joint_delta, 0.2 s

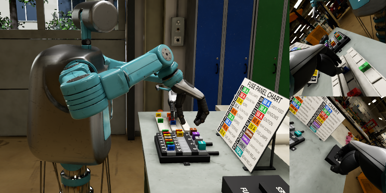R joints 119 84 -94 133 -104 77 -129, 417 -327 246, 0 0 -100, 100 1 0, 27, tips 15 26 124, 21 68 126, 4 68 125. L joints 60 62 -61 85 121 -72 -81, 457 296 64, 0 -18 -98, -1 98 -18, 14, tips 15 -33 124, 21 -61 125, 4 -62 126. Torso joints 317. Base. Camera 219 -1284 559, 6 97 -24, 100 -6 1

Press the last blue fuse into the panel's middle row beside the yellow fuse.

Rt500500500i500500500m500500500 L498501500494499498493500t500500500i500500501m500501500 B500500500
